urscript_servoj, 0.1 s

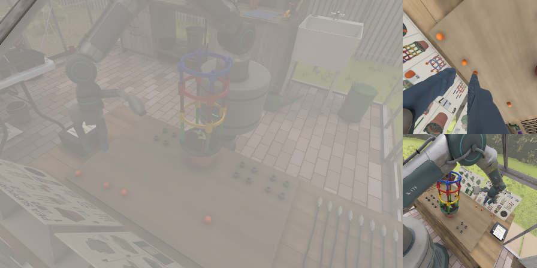R joints 5 47 83 18 46 -71, 695 -9 996, 11 21 -97, -81 59 4, 30. Torso joints 276. Base. Camera 885 570 1533, -57 -49 -66, -68 73 4
servoj([0.0956, 0.8214, 1.4453, 0.3093, 0.8049, -1.2431])
rq_move(170)
set_torso([0.276])
set_base([0.000, 0.000, 0.0000])

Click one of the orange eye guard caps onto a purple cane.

servoj([0.0693, 0.9183, 1.3939, 0.3536, 0.7421, -1.3202])
rq_move(162)
set_base([0.000, 0.000, 0.0002])
